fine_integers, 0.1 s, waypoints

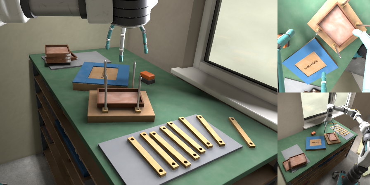R 533 -353 1011, 0 0 -100, -81 59 0, 175, tips 0 -95 200, 82 47 199, -82 47 199. Base. Camera -258 -841 1290, 80 41 -44, 49 -87 8
53262,-35318,101138,14163,-28000,21,17490,0,-9480,19973,8183,4701,19920,-8174,4724,19943,0,0,0

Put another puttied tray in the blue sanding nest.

56778,-32344,101156,16167,-26918,136,17490,0,-9483,19896,8180,4689,19927,-8175,4672,19952,16,-5,2
